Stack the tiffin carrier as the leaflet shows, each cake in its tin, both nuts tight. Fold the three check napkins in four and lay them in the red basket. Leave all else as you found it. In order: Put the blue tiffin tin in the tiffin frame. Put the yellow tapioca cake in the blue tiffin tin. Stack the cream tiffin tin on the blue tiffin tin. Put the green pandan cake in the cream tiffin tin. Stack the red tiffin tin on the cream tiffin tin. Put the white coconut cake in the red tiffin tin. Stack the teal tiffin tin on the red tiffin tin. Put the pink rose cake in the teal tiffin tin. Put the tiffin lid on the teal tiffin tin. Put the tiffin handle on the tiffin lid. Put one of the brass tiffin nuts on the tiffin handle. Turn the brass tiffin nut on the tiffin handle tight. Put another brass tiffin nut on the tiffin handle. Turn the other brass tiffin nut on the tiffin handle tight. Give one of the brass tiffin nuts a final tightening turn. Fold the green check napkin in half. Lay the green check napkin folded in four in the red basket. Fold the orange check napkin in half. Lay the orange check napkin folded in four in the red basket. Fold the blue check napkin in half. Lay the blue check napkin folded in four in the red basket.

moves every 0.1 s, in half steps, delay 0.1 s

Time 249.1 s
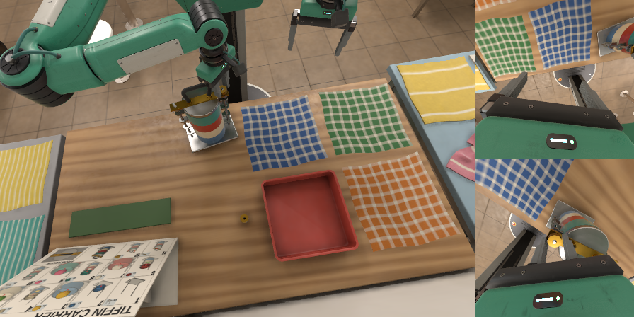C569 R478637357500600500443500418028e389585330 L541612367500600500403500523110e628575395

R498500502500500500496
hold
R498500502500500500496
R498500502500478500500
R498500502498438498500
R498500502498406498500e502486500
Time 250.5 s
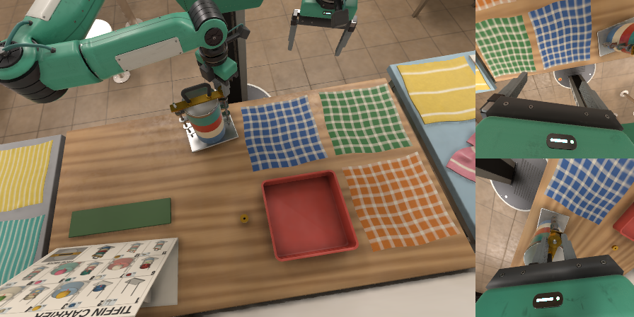C569 R478637357501600500584499446028e389579330 L541612367500600500403500523110e628575395

R498500502500456500505
hold
hold
hold
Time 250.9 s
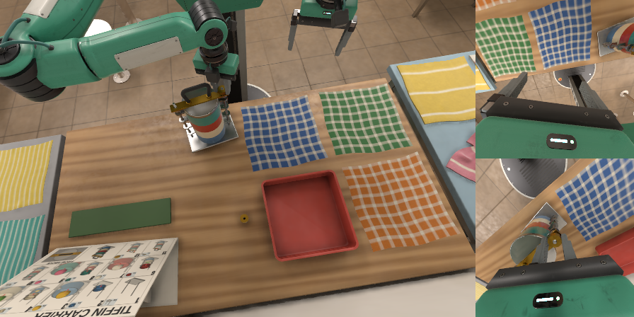C569 R478637357500600500596500472027e389579330 L541612366500600500403500523110e628575395

hold
R498500502500502500514
R498500502500502500511
hold
hold
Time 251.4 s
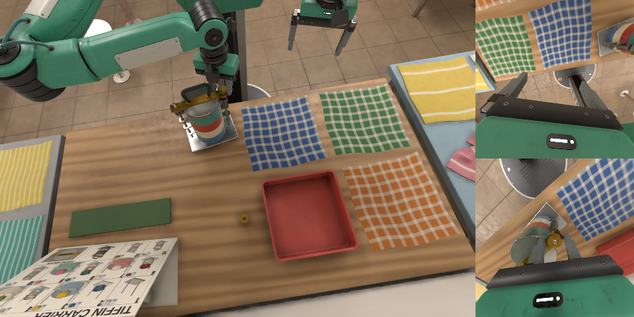C569 R478637357500600500596500471038e389579330 L541612366500600500403500523110e628575395

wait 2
R498484502
R498466502
R500440502
R500424498
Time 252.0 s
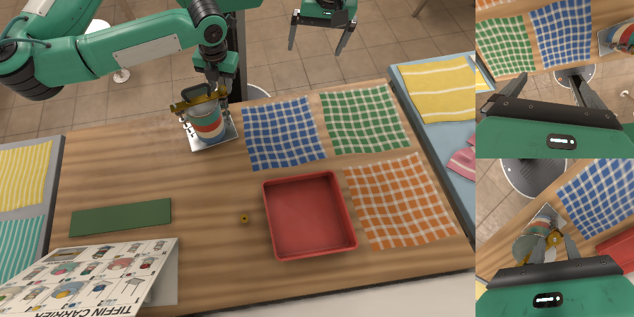C569 R477631357500600500596500471038e389575330 L541612366500600500403500523110e628575395

R504420480
R507434456e494458502
R515460428
R517486412
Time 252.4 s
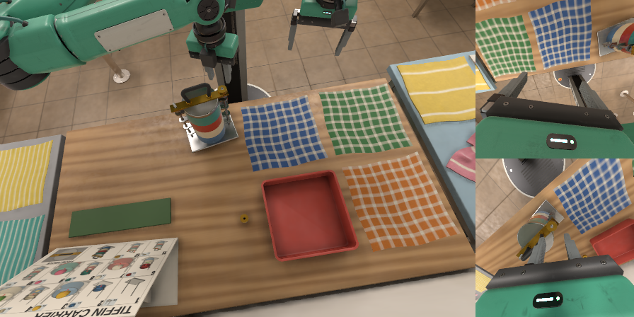C569 R479618351501600500596499471038e389567330 L541612367500600500403500523110e628575395

R519502404
R519508402
R517518406498502500500
R515528410
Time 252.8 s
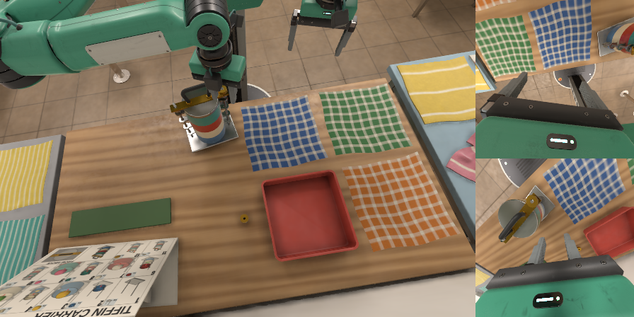C569 R483618331500600501596500471038e391569329 L541612366500600500403500523110e628575395

R513542414498502500500
R513550416498502500503
R511556418
R509558420
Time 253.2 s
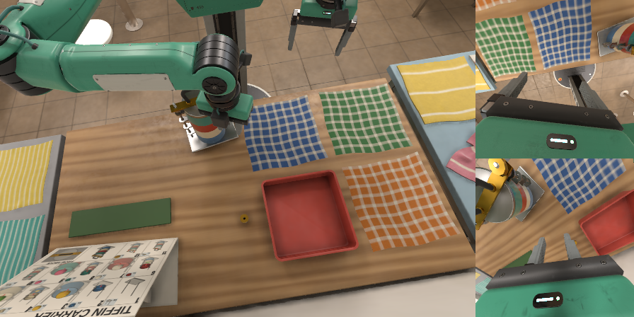C569 R486627313500600501595500470041e396574328 L541612366500600500403500523110e628575395

R509560422
R509562424498502500500
R509560424
R509560424498502500500
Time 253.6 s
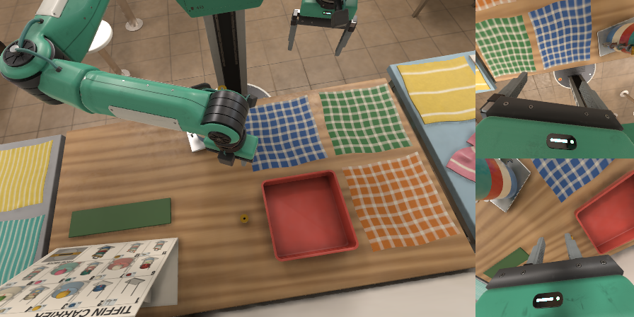C569 R488639296500600501595501469041e402580327 L541612366500600500403500523110e628575395

R511560422
R511562424
R509564428496502498500
R507572434
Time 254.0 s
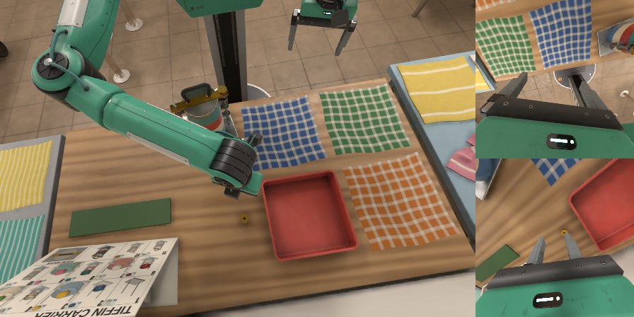C569 R491652279500600501595501468041e413587327 L542612366500600500403500523110e628575395

R505580446
R505586460498500500500
R504584476
R502576488
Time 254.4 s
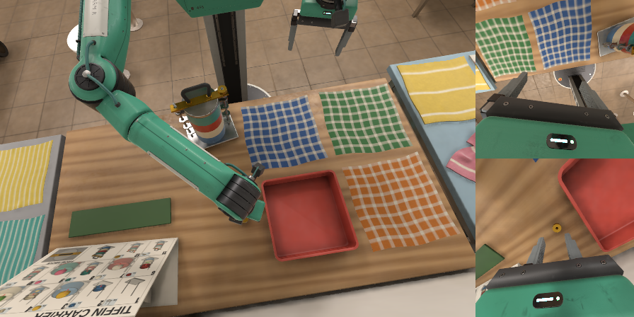C569 R492668268500600501594500467041e424595328 L542612366500600500403500523110e628575395

R500556496
R498534498
R498514500
hold
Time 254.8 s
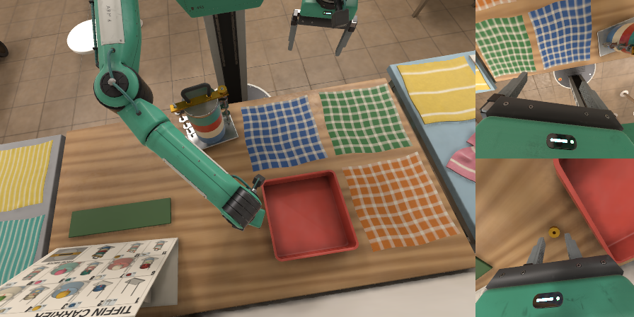C569 R493679267500600500594500467041e428600330 L542612366500600500403500523110e628575395

hold
hold
R498502502
R498508502500500500495
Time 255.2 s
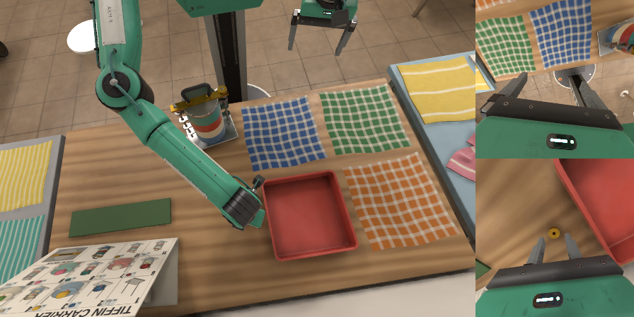C569 R493680267500600500594500467041e428600330 L542612367500600500403500523110e628575395

R496518502
R494524502
R494528502
R496528502
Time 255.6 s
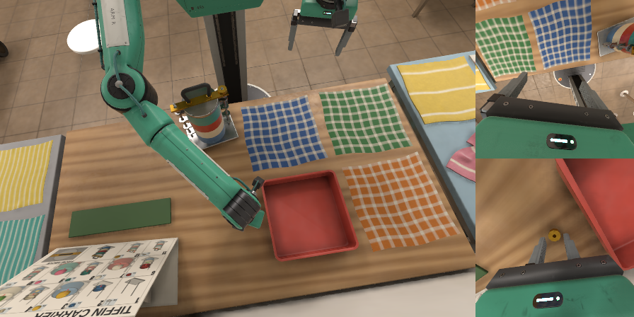C569 R492684267500600500594500467036e430603331 L542612366500600500403500523110e628575395

R498528504498498500500
R498524504
R498514502
R498508502
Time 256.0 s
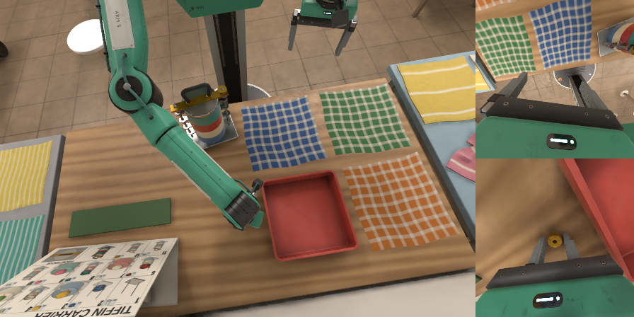C569 R492690267500600500595500468036e432605332 L542612366500600500403500523110e628575395

hold
hold
R498496502500500500500
hold
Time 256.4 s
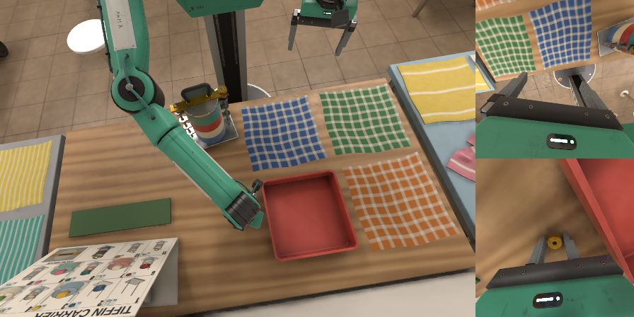C569 R492690267500600499595500468036e432606332 L542612366500600500403500523110e628575395

hold
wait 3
R496496504
hold
hold
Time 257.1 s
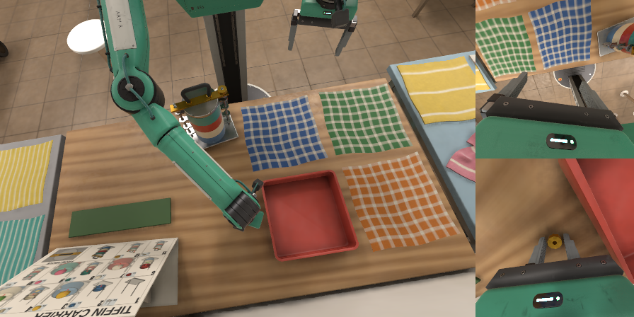C569 R492690267500600500595500468036e432606332 L542612366500600500403500523110e628575395

hold
R498498502500500500496
hold
R498498502500500500496
hold
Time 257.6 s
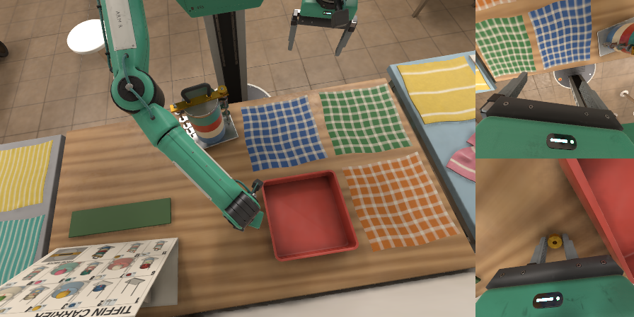C569 R492690267500600500595500468029e432606332 L542612366500600500403500523110e628575395

R496498504500500500496
hold
R498498502500500500496
R498498502
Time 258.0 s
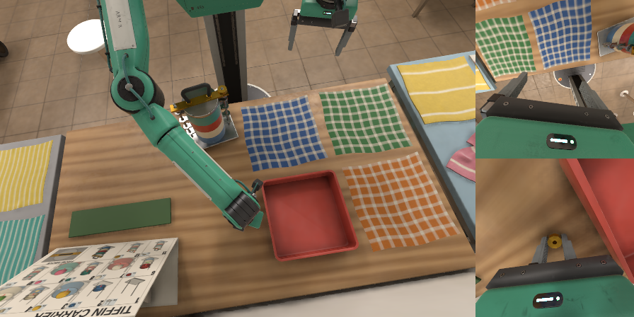C569 R492690267500600500595500468028e432606332 L542612367500600500403500523110e628575395

hold
R498498504500500500505
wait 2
R498486502
R496468502
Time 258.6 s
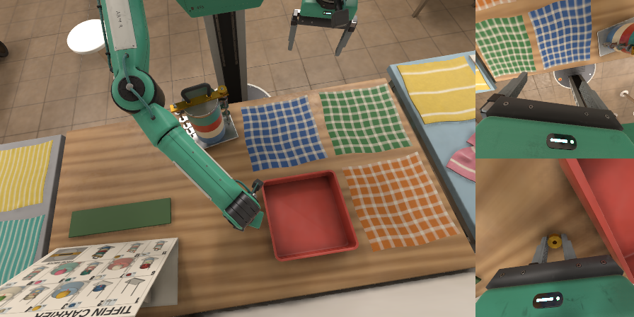C569 R492690267499600500595500468028e432605332 L542612366500600500403500523110e628575395

R494442504
R492422508
R486412518
R476414530
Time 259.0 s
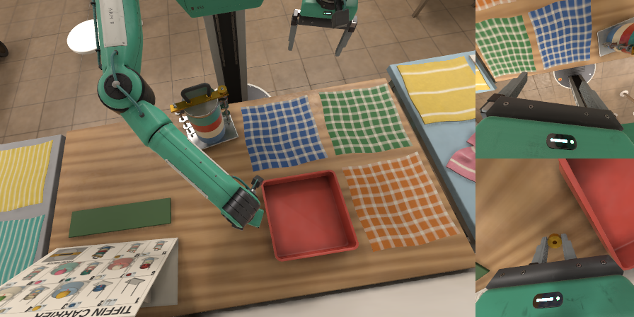C569 R491676269499600499595500468028e423598329 L542612366500600500403500523110e628575395

R465422542
R457430553
R455436559
R455438561502498498500
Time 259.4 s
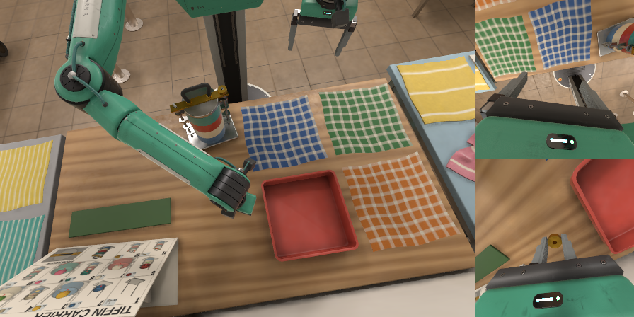C569 R484662277500600499595500468028e406590328 L541612366500600500403500523110e628575395

R453440561
R453438561
R453438561
R455438561
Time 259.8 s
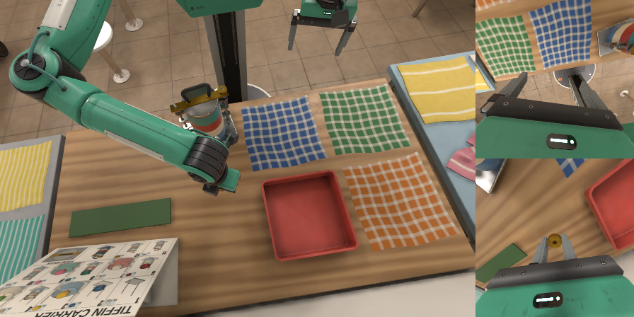C569 R475650289501600499595499469028e390584330 L541612366500600500403500523110e628575395

R453438561502498500500e444466515
R455440561
R455440561
R455438561502498500500
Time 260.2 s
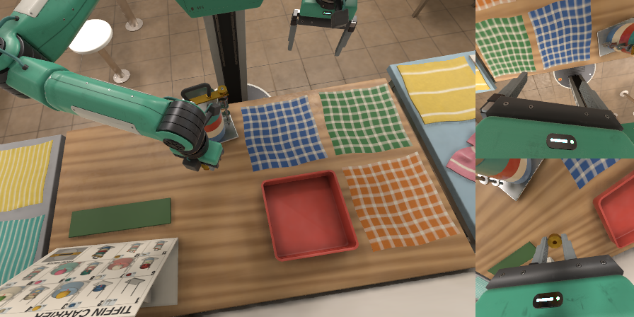C569 R466638301501600499595499470028e377577334 L541612366500600500403500523110e628575395

R453438563
R453440565
R455448569
R455454571
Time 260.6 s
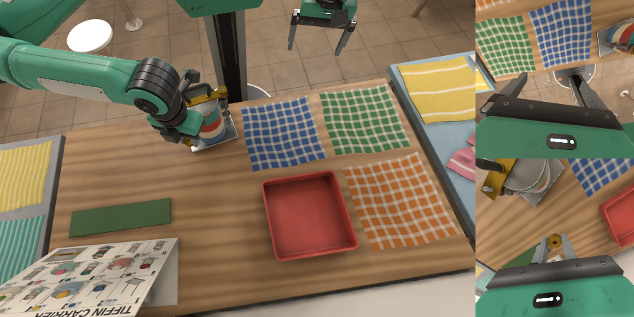C569 R456626314501600499596499470028e365572340 L541612366500600500403500523110e628575395

R457464579
R459474583e454486533
R461486587e458490533
R463494586e460498533
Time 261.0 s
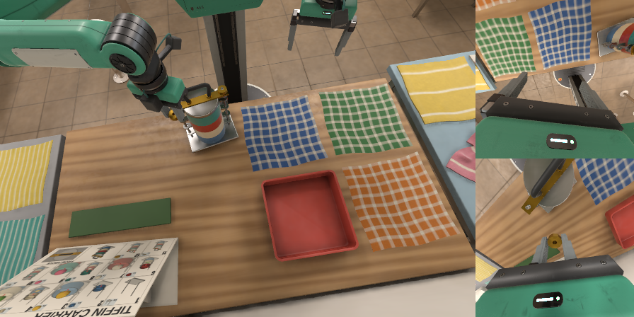C569 R447619332500600499596499470028e355569347 L541612366500600500403500523110e628575395

R469508578e466504528
R475516562
R487522538
R494522516
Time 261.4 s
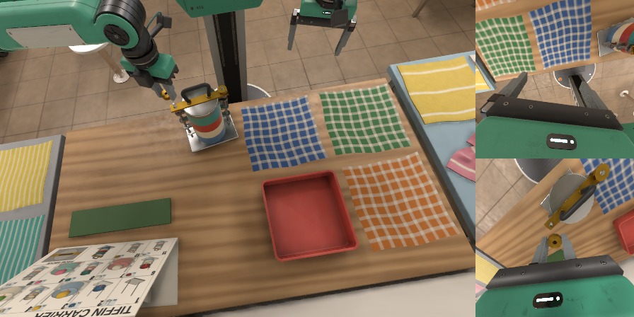C569 R442621344500600499596499470028e349570352 L541612367500600500403500523110e628575395

R500514504
R500504502
hold
hold
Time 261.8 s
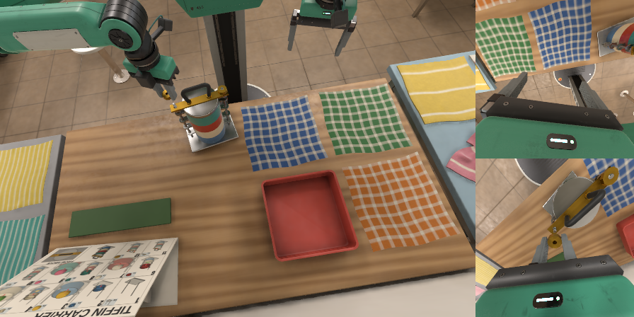C569 R441624345500600500596500470028e349571352 L541612366500600500403500523110e628575395

R500500502
R500506502
R502510504
R502510504500498500500
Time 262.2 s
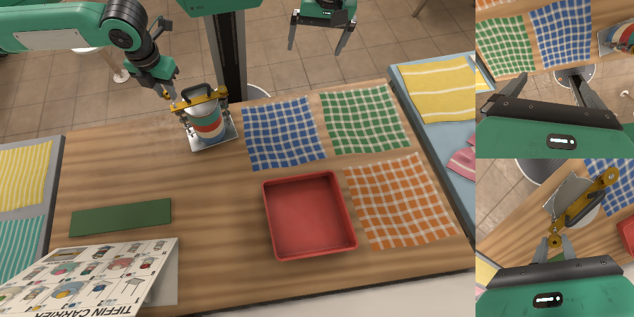C569 R441625345500600500596500470028e349572352 L541612366500600500403500523110e628575395

R502510504
R500510504
R500510504
R500510504
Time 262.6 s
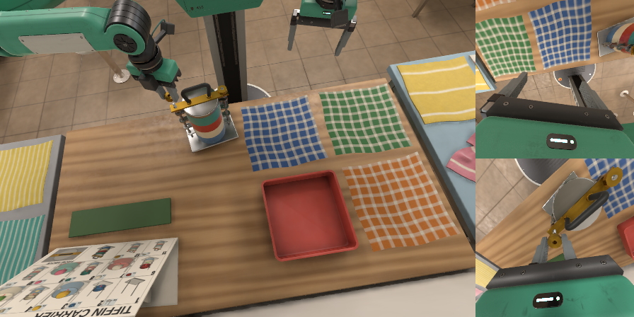C569 R442627345500600500596500471028e349573352 L541612366500600500403500523110e628575395

R500510504
R500510502
R500510502
R500510502
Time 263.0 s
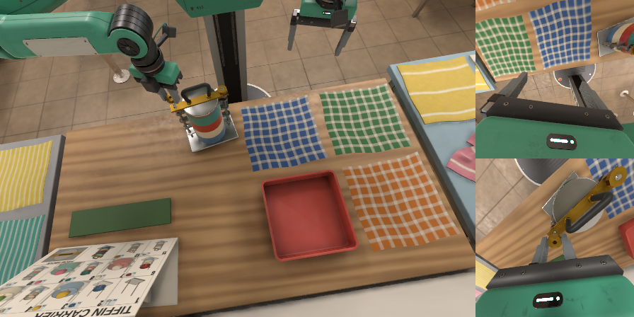C569 R442630345500600500596500471028e350574352 L541612366500600500403500523110e628575395

R500508502
R500506502
R500504502
R500504502
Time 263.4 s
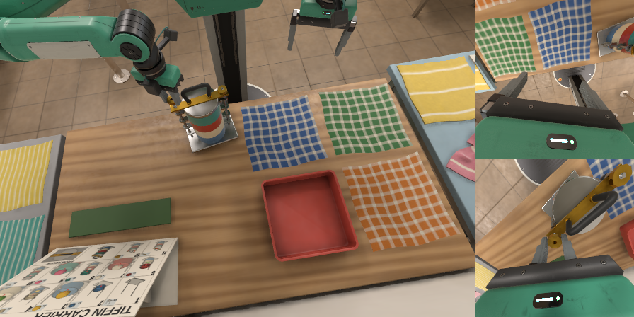C569 R442632345500600500596500471028e350575352 L541612366500600500403500523110e628575395

R500504502
hold
R500502502
R500498502
hold
